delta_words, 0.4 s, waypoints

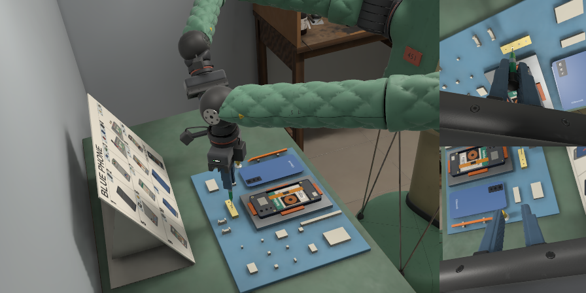R -78 671 1029, 22 71 -67, -95 0 -31, 24. L -51 716 821, 0 100 0, 31 0 95, 12. Camera 829, -6 60 80, 99 10 0

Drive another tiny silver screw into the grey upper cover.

R right 0 L right 5 up 16 away 2 ccw 24 close 12
